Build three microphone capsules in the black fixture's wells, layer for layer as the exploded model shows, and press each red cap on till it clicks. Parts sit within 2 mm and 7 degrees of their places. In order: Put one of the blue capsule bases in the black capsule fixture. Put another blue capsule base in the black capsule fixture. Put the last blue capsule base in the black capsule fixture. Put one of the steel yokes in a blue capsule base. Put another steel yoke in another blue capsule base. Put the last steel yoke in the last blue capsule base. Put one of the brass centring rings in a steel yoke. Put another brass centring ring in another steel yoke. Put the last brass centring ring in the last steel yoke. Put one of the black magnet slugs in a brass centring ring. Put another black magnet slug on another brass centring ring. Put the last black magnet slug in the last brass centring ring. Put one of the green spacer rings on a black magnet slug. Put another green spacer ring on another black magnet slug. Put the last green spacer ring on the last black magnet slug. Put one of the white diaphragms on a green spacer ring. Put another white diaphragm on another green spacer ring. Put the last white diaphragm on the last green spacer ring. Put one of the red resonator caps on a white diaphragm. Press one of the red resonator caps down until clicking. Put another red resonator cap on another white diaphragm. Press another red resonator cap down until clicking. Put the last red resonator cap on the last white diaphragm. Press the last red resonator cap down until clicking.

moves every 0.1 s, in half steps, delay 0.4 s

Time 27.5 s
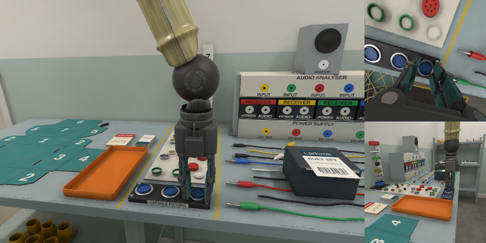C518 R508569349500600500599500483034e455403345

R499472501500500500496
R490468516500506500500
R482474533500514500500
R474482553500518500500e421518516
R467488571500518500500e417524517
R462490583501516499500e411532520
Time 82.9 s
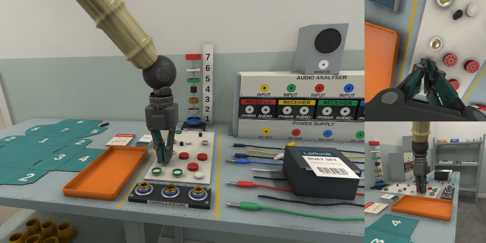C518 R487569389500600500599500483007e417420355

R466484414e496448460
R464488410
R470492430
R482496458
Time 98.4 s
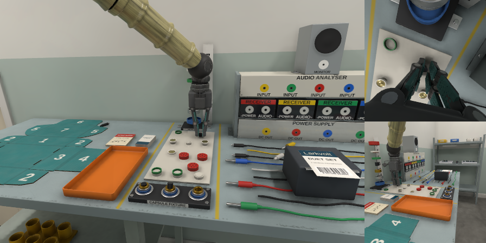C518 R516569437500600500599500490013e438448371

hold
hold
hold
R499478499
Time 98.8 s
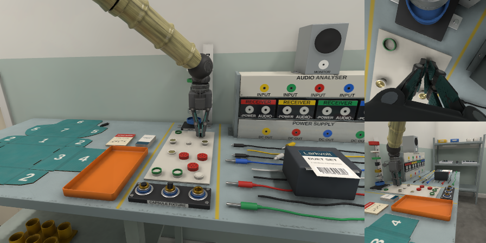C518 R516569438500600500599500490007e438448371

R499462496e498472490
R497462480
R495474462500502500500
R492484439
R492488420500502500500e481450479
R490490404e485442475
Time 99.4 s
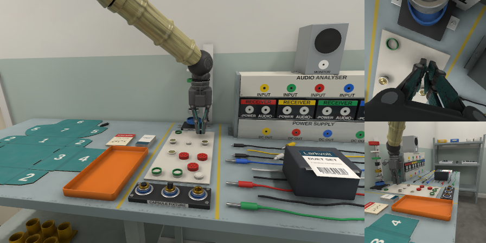C518 R516565437500600500599500490007e438445370

R487492398500502500500e487444473
R488496397e490450473
R490498396497502500500e495452473
R488498394497504500500e501452473
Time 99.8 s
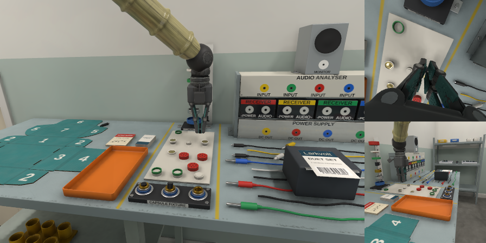C518 R515562425500600500599500488007e434436366

R487498396e504452473
R487498396e508454472
R488498397499502501500e512458473
R490500404e515460473
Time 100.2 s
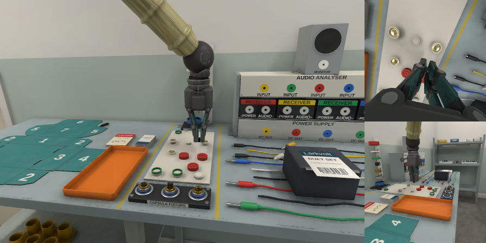C518 R512561403500600501599500487007e432424360

R491500411499502499500e519462474
R490498427e518470478
R492498442497502500500e515478484
R497500463499502501500e508490491
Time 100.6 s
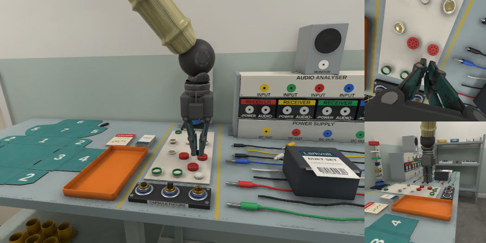C518 R510561380500600501599500485007e435413354

R500500480e504496496
R498498490e499498499
R497498497e497500500
Re499502501
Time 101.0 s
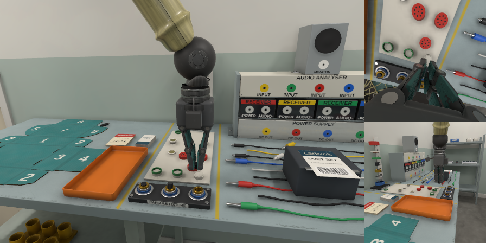C518 R508561364500600500599500484007e439405348

hold
hold
hold
hold
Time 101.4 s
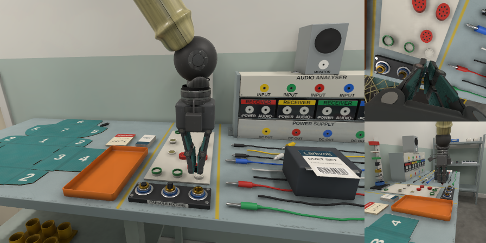C518 R508561361500600500599500484007e440404347

R500500486
R501500470500502500500
R501502459e525484485
R499504455e532482484
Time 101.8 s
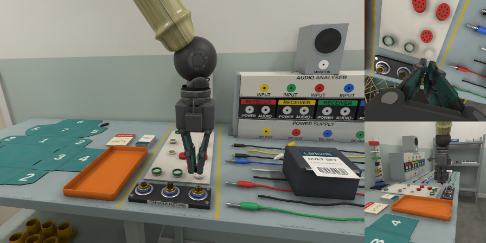C518 R508561361500600500599500484007e440405348

R499506460e532486487
R499508469499500499500e525492491
R500508483e518498498
R500508492e511502503
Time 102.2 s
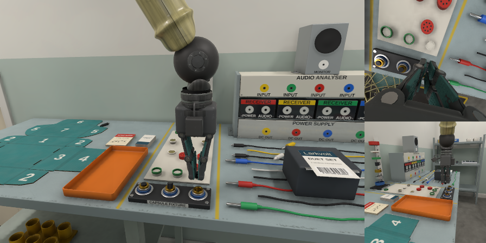C518 R508561354500600500598500483007e443403346

R500508497e509504503
R499510499e509506503
R499510501e510504504
R497510500e510504504
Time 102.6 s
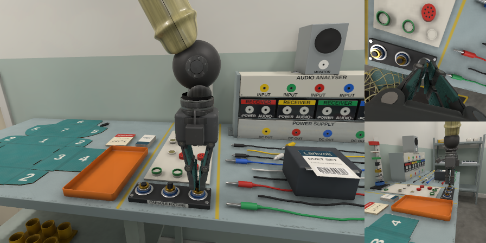C518 R508563349500600500598500483007e449400344

R499510499e510504504
Re507504501
hold
hold
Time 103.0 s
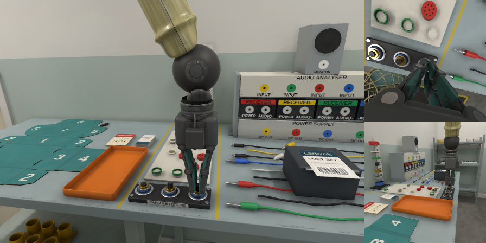C518 R508565349500600500599500483007e451401344

R499494499
R499484504
R499480533
R497482561
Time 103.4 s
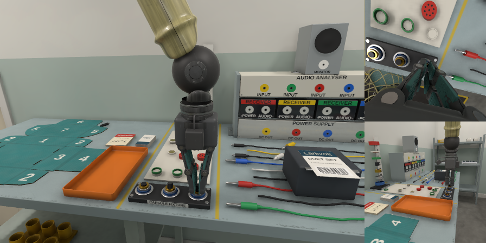C518 R508565349500600500599500483007e451401344

R497488561e458520518
R499494541e480510509
R502496516e494504503
hold
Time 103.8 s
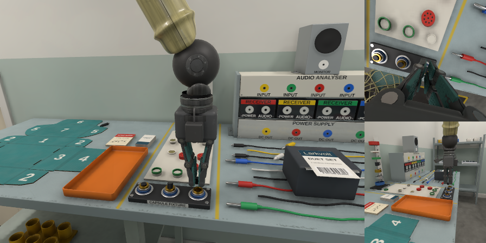C518 R508562354500600500598500483007e446402345

R499498501
hold
hold
R499500499
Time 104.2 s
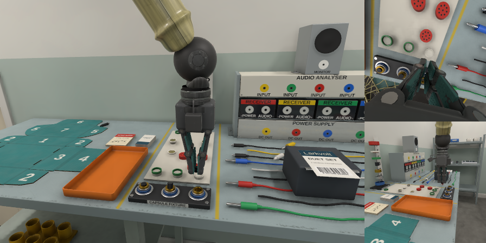C518 R508561361500600499598500483007e439405348

hold
hold
R500500486
R501500470
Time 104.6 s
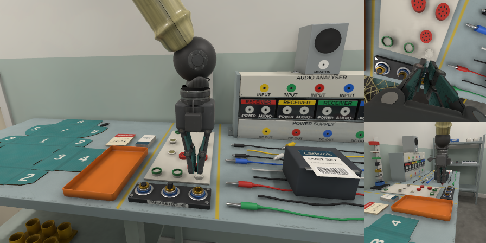C518 R508561361500600500598500483007e439405348

R499502458
R498504453
R499506460
R499508469e535488487
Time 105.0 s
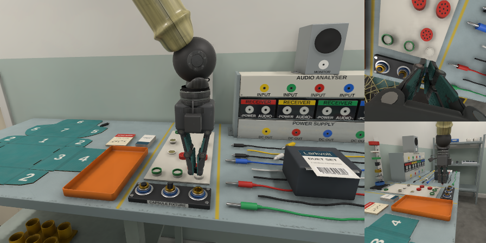C518 R508561359500600500598500483007e440404347

R500508483e530492492
R500508492e516500498
R500508497e509504503
R499510499e510506504
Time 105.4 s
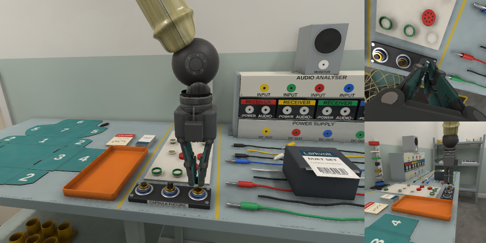C518 R508562350500600500599500483007e446401345

R500510500e510506504
R500510500e510506504
Re507504504
hold
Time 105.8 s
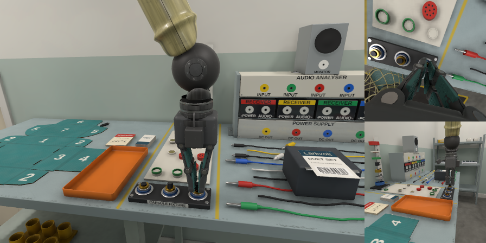C518 R508564349500600500599500483007e450400344

hold
hold
R500494500
R499484504
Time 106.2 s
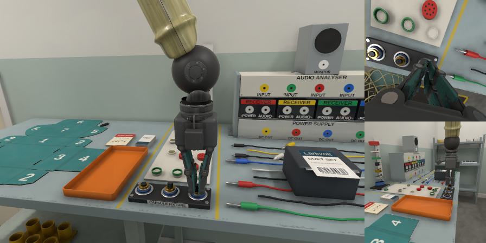C518 R508565349500600500598500483007e451401344

R498480534
R498482562
R500488561
R501494540e482510507
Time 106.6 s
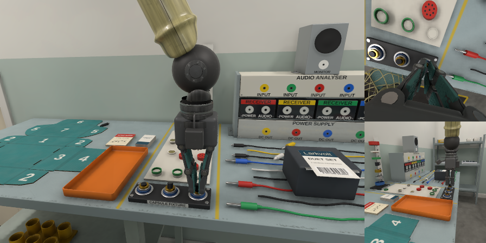C518 R508564349500600500599500483007e451401344

R502498516
hold
R497498500
hold
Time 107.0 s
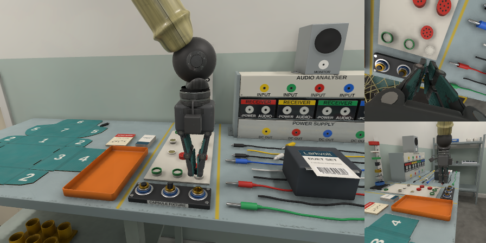C518 R508561360500600499598500483007e440405348

hold
hold
hold
hold
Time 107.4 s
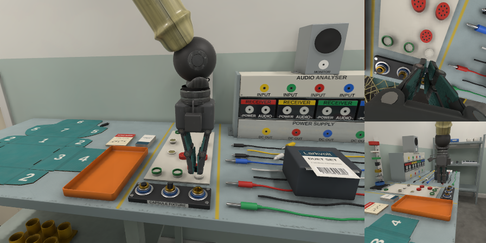C518 R508561361500600500598500483007e440405348

hold
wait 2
R500500486
R499500472
R499502460
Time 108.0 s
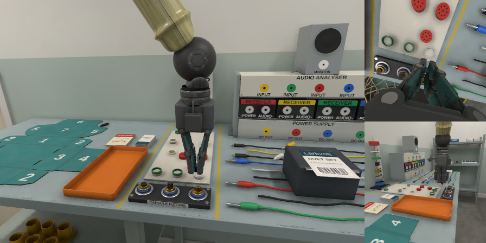C518 R508561361500600500598500483007e440405348

R499504455
R499508460
R499508469
R500508483
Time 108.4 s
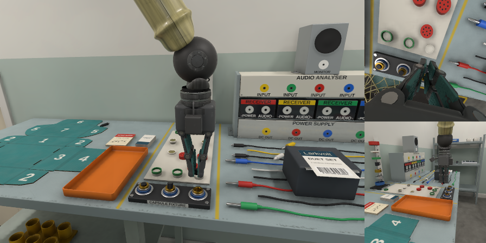C518 R508561357500600500598500483007e441404347

R498508493
hold
hold
hold
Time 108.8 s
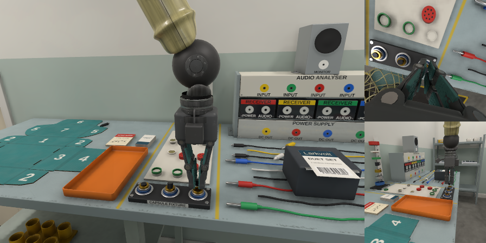C518 R508563349500600500598500483007e447401345

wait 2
R501500499
R500502497501498501500e518494493
R499504499e521494493
R500504500
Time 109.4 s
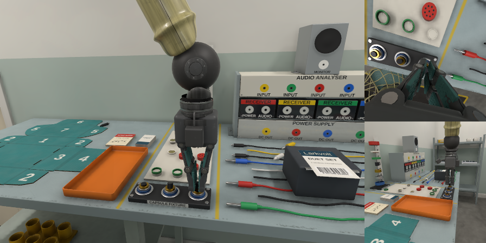C518 R508564349500600500598500483007e448401345

R500504500
R499504499
R499506499
R500506500
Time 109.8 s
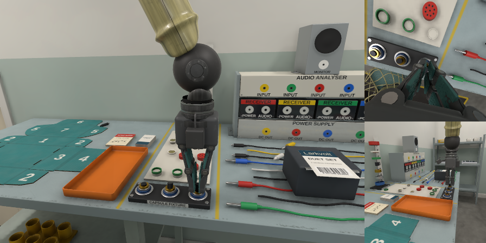C518 R508564349499600500599501484007e451401344

hold
hold
hold
R499498499
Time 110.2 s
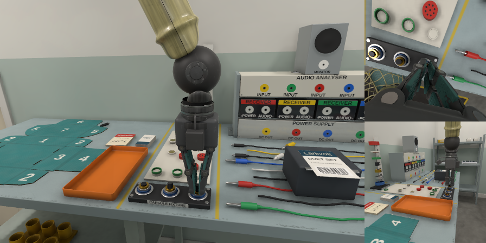C518 R508565349499600500599501484007e452401344

hold
hold
R499500499500500500506
hold
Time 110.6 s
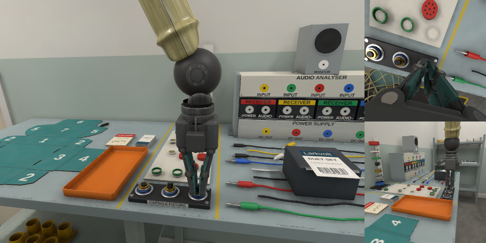C518 R508566349499600500599501484007e453402345

R499498499
R500498500
hold
hold
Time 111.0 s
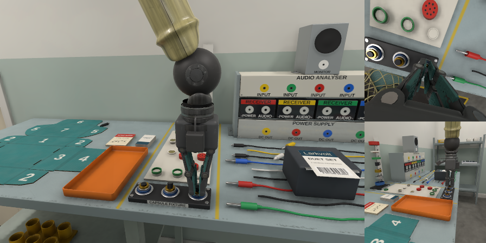C518 R508566349500600500599501484012e453401344

R500488500
R494476500500500500503
R477478503
R458486506e457488492
R442494511e455490492
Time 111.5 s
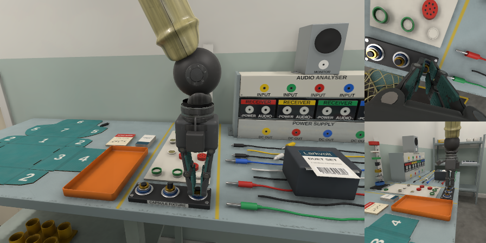C518 R508566349499600500599501484013e453401344

R437500511e450494494
R451502508e462498496
R469502506e479500499
Re493498499
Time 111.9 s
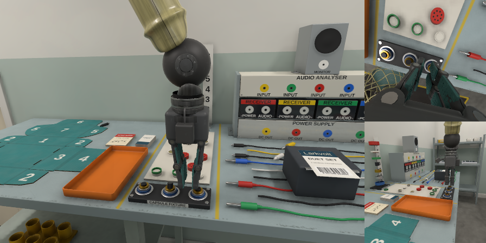C518 R502562350500600500599500484016e445399343

R497502500500500500500
hold
hold
hold
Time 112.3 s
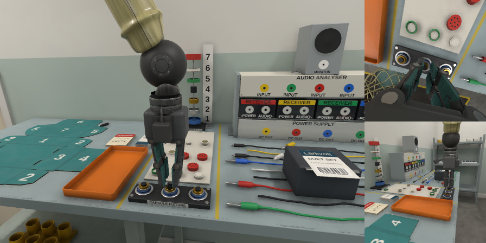C518 R493562352500600500599500484016e437399342

hold
R500504500
R499508499
R499510499
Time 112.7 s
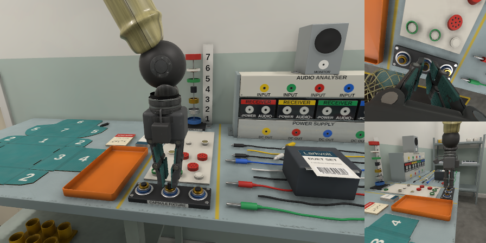C518 R492562352500600500599500484016e437399342

R500508500500502500500
R500506500
hold
hold
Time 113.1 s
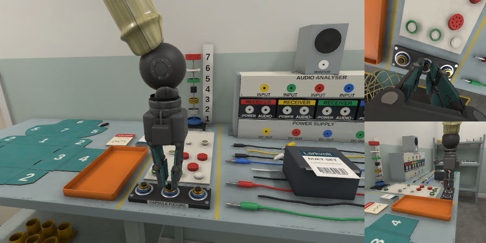C518 R492564352500600500599500484016e438399343

R500498500500500500491
hold
hold
hold
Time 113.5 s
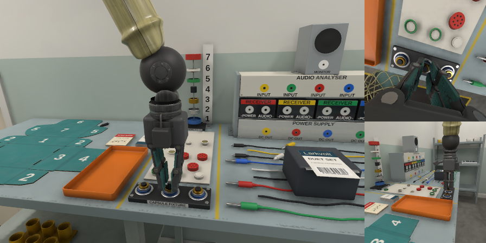C518 R492565352500600500599500483016e439400343

hold
hold
hold
hold
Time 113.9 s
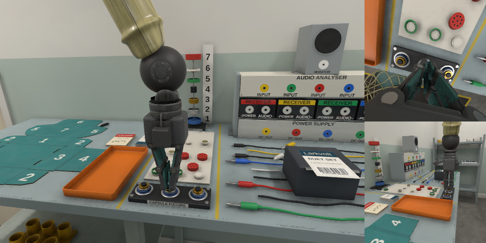C518 R493565352500600500599500483005e438400343

R499486499
R499476504500500500524
R503486528501510499500e469508506
R509504556500518500500e467534529
R514518578500522500500e464552540
R513520579500522500500e465554539
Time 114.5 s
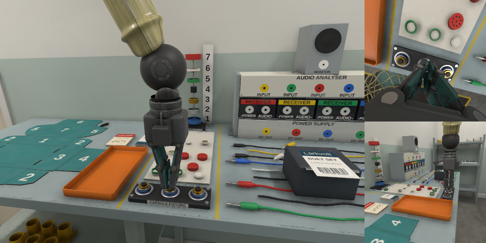C518 R493563352500600500599500483005e437400343

R508512558500518500500e476540527
R505504532501512499500e488522516
R503502514e497508506
Re503500500
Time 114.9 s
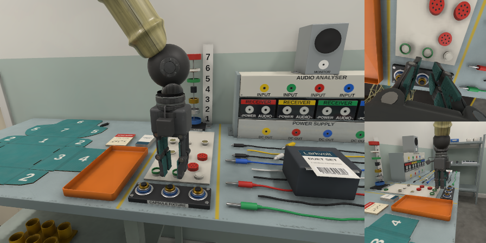C518 R495564365500600500595500470029e430406348

hold
R499498499
hold
hold
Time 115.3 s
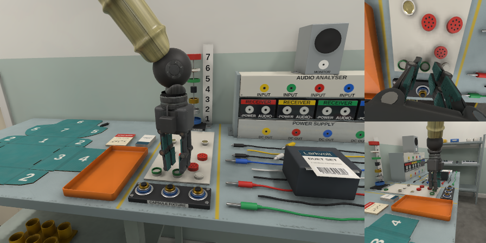C518 R496566371500600500593500463029e426412352

hold
R499506499
R499512499
R500514497
R501512499
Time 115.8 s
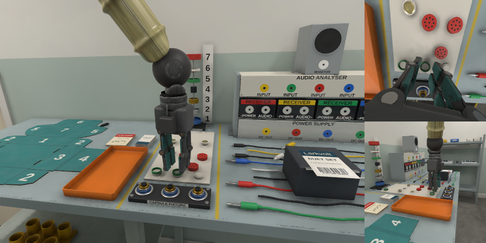C518 R496566371500600500593500463029e426412352

R500508500
hold
hold
R499498499500500500494
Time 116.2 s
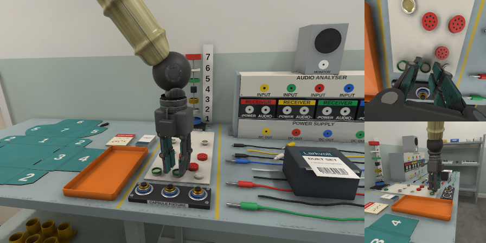C518 R496568371500600500593500463029e427413353

hold
hold
R500500500
hold
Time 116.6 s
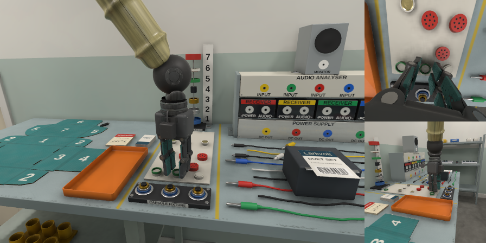C518 R496569371500600500593500463029e428414353

hold
R500480500
R494464497
R470466491500490500500e474472475
R445480485500480500500e470468471
R430488483500478500500e463470470
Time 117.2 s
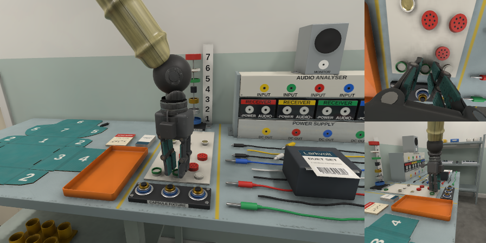C518 R496569371500600500593500463024e428413353

R426492482499478501500e460476470
R443494484499482501500
R464496491500488500500
R484498496
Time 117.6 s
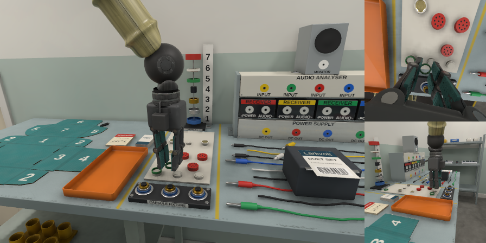C518 R490563370500600501595500470024e422408348

hold
R500500500
hold
hold
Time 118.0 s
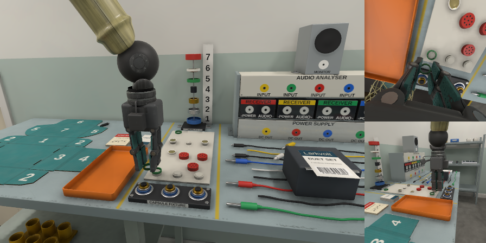C518 R478561366500600500598500482024e415404343

hold
R500500486
R498500470
R499502458e528482491
R501504453e535480492
R501506462499500501500e532486495
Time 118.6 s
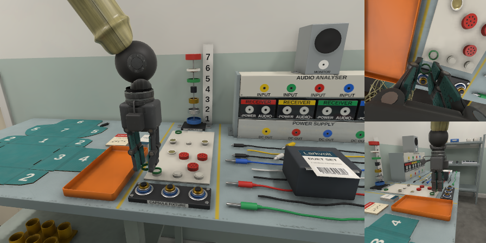C518 R477561366500600500599500483024e415404343

R499508472
R498510482
R500508492
R500508497
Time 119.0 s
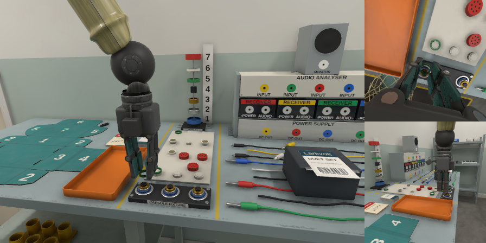C518 R477562358500600501598500483024e420400341

R499510499
R499510501
R499510501
R500506500
